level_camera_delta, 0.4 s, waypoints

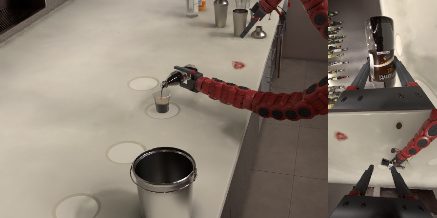R 307 725 1924, -53 82 23, -40 0 -92, 52. L 15 925 1956, -70 1 71, -4 100 -6, 59. Camera 1028, -2 49 87, 100 5 0

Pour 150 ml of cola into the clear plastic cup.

R500500500 L500499500500500500495
